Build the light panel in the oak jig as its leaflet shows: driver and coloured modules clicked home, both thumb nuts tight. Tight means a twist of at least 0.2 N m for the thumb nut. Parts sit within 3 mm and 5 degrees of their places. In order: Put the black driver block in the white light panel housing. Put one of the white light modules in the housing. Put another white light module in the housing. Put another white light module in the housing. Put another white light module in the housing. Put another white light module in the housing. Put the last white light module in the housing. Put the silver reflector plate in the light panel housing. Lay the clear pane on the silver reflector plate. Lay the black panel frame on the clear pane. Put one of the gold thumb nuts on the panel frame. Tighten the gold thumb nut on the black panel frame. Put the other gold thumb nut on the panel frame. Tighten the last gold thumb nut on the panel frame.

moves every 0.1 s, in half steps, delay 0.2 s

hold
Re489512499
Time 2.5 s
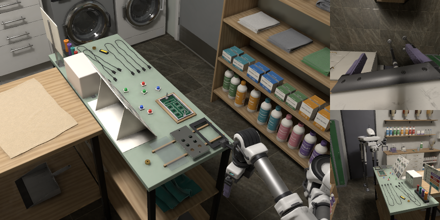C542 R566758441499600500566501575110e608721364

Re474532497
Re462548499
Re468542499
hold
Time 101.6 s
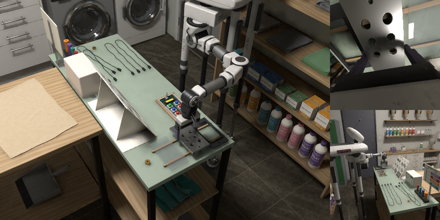C542 R531807551500600500417500445099e596752614

R468500632e532504524
R468500632
R466500635
R467500630502500499500
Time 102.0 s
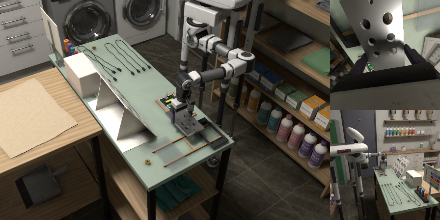C542 R525804575500600499417499445099e604750619

R469500624
R474500603
R481500578
R489502547
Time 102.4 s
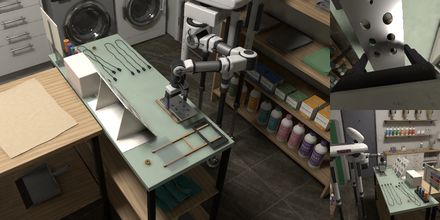C542 R518804601500600499417500445099e606748622

R494502523
hold
hold
hold
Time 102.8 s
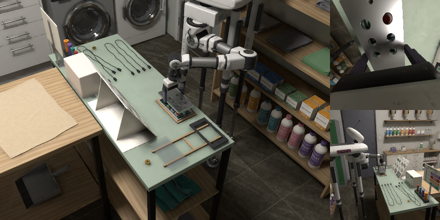C542 R516804612500600500417500445099e606748621

R500502500
R500506500
R500514500
R500522500
R500526500
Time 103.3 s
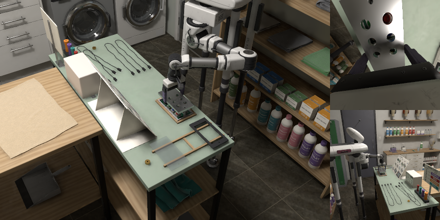C542 R515805612500600500417500445099e606748621

R500526500
R500526500
R500526500
R500522500
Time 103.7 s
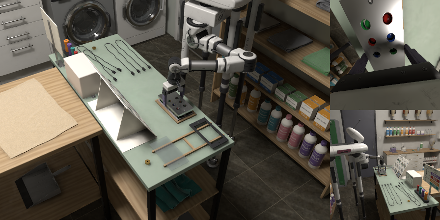C542 R515810612500600500417500445099e606751621

R500518500
hold
hold
hold
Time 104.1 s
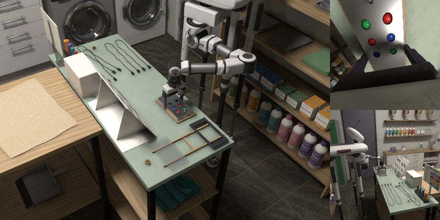C542 R515815612500600500417500445099e606753621

R500502500499500498510
hold
hold
hold
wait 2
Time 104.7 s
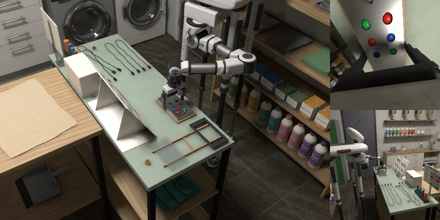C542 R515815612500600500417500445109e606753621

R500494500
R500486500
R500474500
R499460498
R497456476
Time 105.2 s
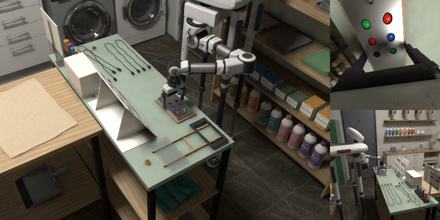C542 R515814612500600500417500445109e605752620

R492460438
R487472400
R485486377
R484496367e455512467
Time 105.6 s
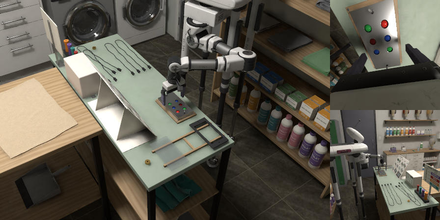C542 R515805607500600500417500445109e604748620

R485502363e453516466
R483502363e446510466
R483502363498498501500e438500466
R483502363
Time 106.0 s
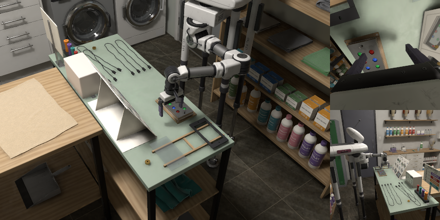C542 R512803581500600501417501445109e596750614

R482502361
R484502367498500501500
R484504373
R488510395
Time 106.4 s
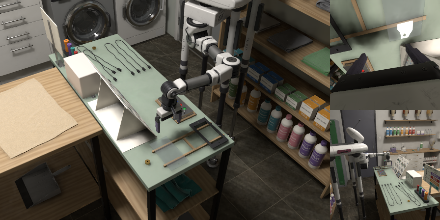C542 R508804553500600501417501444109e581750607

R491518428
R496520459
R499512482
hold
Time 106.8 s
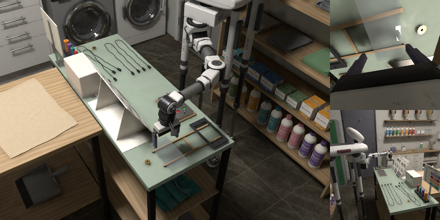C542 R506805533500600501417501444109e564751602

hold
hold
R502514499
R506526500500502500500
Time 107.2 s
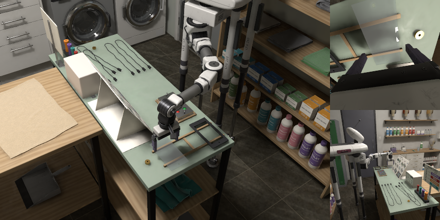C542 R506807530500600500417500444109e562752601

R506536500
R504536499
R500532500
R500524500
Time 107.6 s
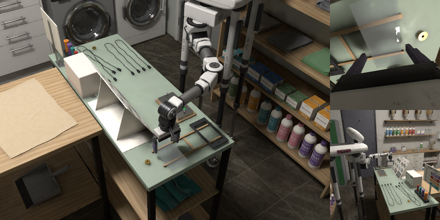C542 R507811530500600500417500445109e563754601

R500514500
hold
hold
hold
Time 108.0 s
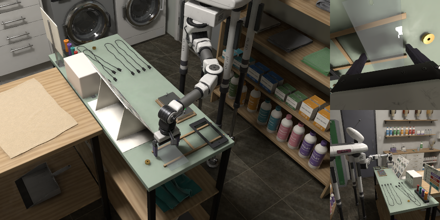C542 R507816530500600500417500445109e563757601

R500500500500500500460
R500500500500500500460
R500500500500500500460
R500500500500500500460
R500500500500500500490
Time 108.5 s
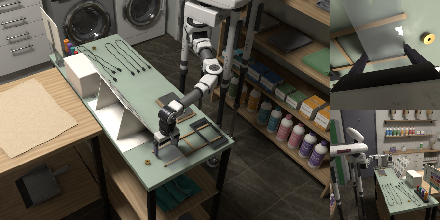C542 R507816530500600500417500445100e563757601

R500500500500500500490
R500490500500500500490
R500470500
R513450509
R533438522
R548448551
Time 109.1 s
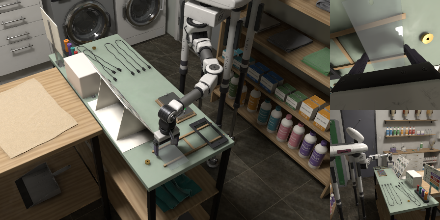C542 R507814530500600500417500445099e563756601

R549470584
R537492612
R520500625
R505500630
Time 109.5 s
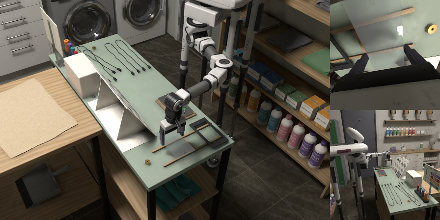C542 R515804540500600499417500445099e577750605

R499500632e564502535
R497500632e555506532
R497502632
R496500630
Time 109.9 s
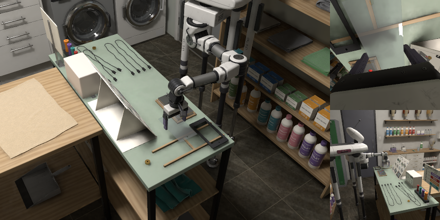C542 R517804565500600499417500445099e594749613

R496502630
R495500626
R495502618
R498502599
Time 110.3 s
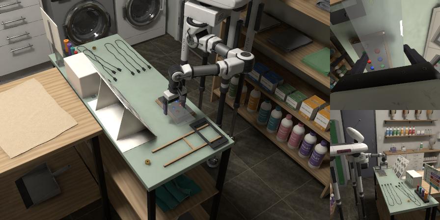C542 R516804591500600499417499445099e603749619

R497502574
R499502546
R498502521500500500500
hold
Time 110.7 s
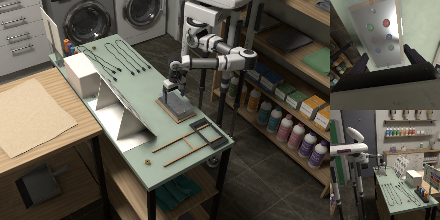C542 R516805611500600500417500445099e606748621

hold
hold
R502502491
R500506485
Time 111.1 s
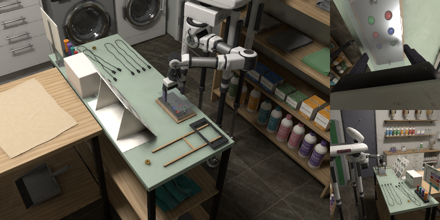C542 R516805614500600500417500445099e606748621

R500514487
R499520496
R500524500
R500524500
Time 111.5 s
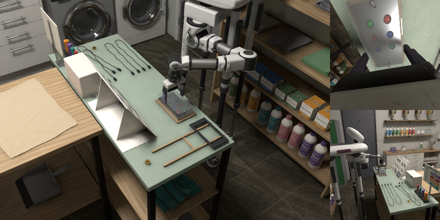C542 R516807612500600500417500445099e606749621

R500520500
R500516500
hold
R500504500
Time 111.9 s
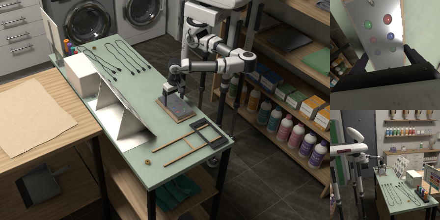C542 R516812612500600500417500445099e606751621

R500502500
hold
hold
R500502500500500500511
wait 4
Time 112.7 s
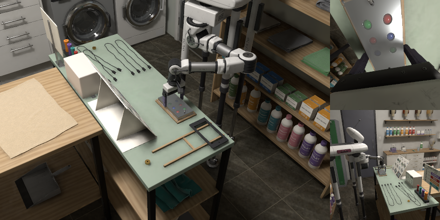C542 R516812612500600499417500445104e606751621

hold
R500496500
R500486500
R502474499
R501460498
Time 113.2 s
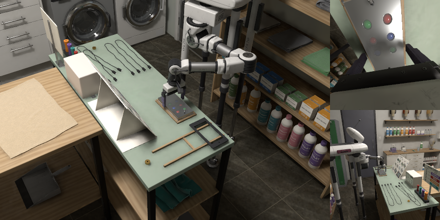C542 R516812612500600500417500445110e606751621

R517460478
R541472448
R563488423
R572496412
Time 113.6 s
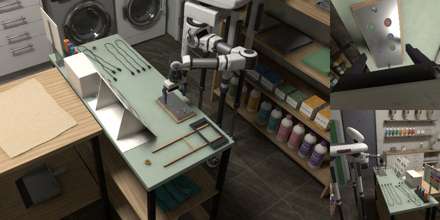C542 R518805609500600499417500445110e607748622

R574500410
R574500410500498500500
R574500410e518514518
R574500410
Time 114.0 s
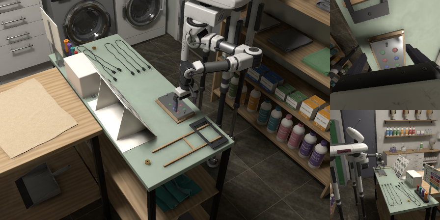C542 R532804592500600500417500445110e614749629

R572502410
R570502413
R560508426
R543518446
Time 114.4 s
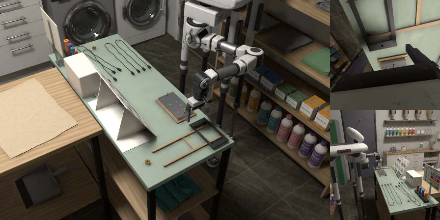C542 R547804573500600500417500444110e617751631

R525520470
R509510487
hold
hold
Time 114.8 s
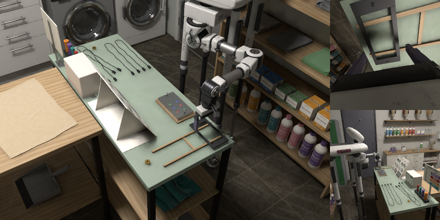C542 R555807564500600500417500444110e616753631

R500500500
R502502499
R504512501
R507524502
R506534500
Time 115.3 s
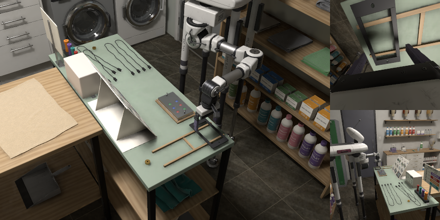C542 R555807564500600500417500444110e616753631

R504534501
R500530500
R500524500
hold
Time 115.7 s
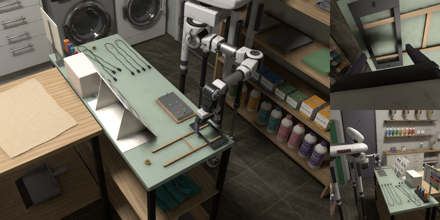C542 R557813564500600500417500444110e617756631

R500504500
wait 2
R500500500501502502460
R500500500501502502460
R500500500500500500460
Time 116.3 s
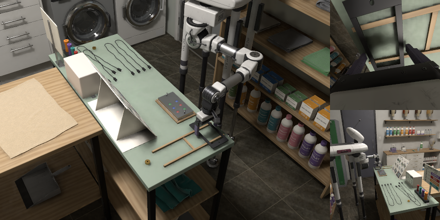C542 R557816564500600500417500444110e617757631

R500500500500500500460
R500500500500500500490
R500500500500500500490
R500490500500500500490
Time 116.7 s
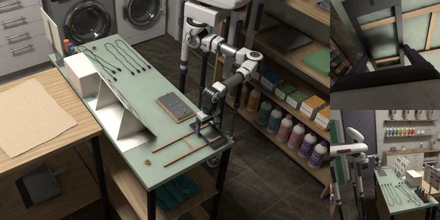C542 R557816564500600500417500445099e617757632

R500472500
R491452513
R474438533
R450446558499500498500
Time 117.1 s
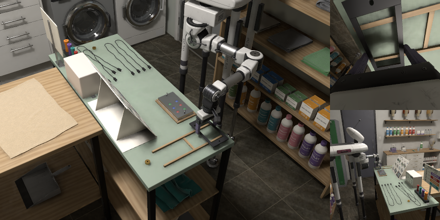C542 R557812564499600500417500445099e617756632

R432470580
R419492594
R416500599e490504488
R415500600e484500482
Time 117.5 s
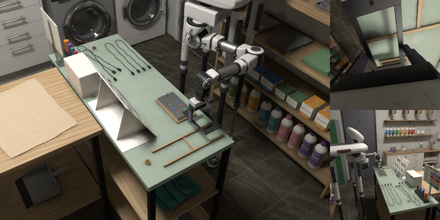C542 R546804577500600499417500445099e617750632

R415500600e476498474
R418500597
R424500591
R437502577
